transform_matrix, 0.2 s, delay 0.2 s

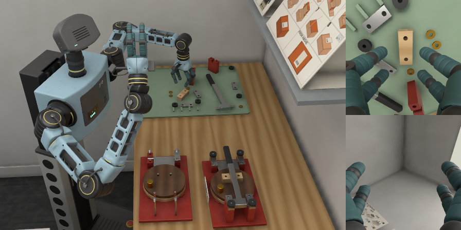R 350 -66 679, -25 61 75, 29 -70 66, 99, tips 19 -58 131, 19 58 131, -19 58 131, -19 -58 131. L 290 525 108, 0 -1 -100, -98 22 -1, 41, tips 18 29 131, 19 -29 131, -19 -29 131, -19 29 131. Base. Camera 876 -1110 1282, -28 73 -63, 93 36 0
right matrix: -0.924 0.286 -0.255 0.350 -0.383 -0.697 0.606 -0.066 -0.004 0.657 0.753 0.679; gripper: 0.099; thumb: 0.019 -0.058 0.131; index: 0.019 0.058 0.131; middle: -0.019 0.058 0.131; ring: -0.019 -0.058 0.131
left matrix: -0.219 -0.976 0.004 0.290 -0.976 0.219 -0.014 0.525 0.013 -0.007 -1.000 0.108; gripper: 0.041; thumb: 0.018 0.029 0.131; index: 0.019 -0.029 0.131; middle: -0.019 -0.029 0.131; ring: -0.019 0.029 0.131
base: 0.000 0.000 0.000

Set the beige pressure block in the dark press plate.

right matrix: -0.923 0.287 -0.255 0.350 -0.384 -0.698 0.605 -0.066 -0.004 0.657 0.754 0.679; gripper: 0.100; middle: -0.019 0.057 0.131
left matrix: -0.177 -0.984 0.003 0.287 -0.984 0.177 0.002 0.540 -0.002 -0.003 -1.000 0.077
